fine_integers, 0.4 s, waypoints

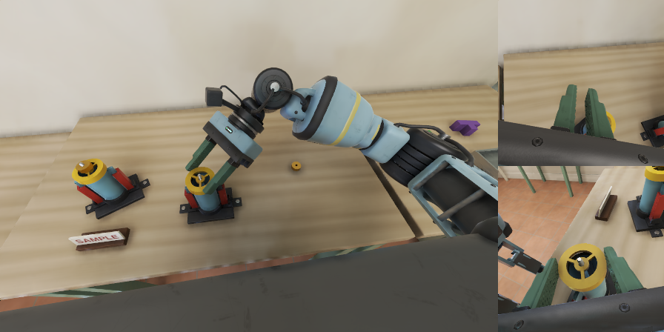R 398 53 134, -44 72 -54, 86 52 -2, 58. L 477 369 257, 75 -36 -55, -43 -90 0, 13. Base. Head -8 54. Camera 184 -11 446, 58 -9 -81, -15 -99 0
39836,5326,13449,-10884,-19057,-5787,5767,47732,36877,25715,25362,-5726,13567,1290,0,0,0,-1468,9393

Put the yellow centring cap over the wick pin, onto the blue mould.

39843,5319,12342,-10908,-19128,-5835,4797,47745,36891,25650,25358,-5769,13561,1290,-1,-19,-1,-1454,9383
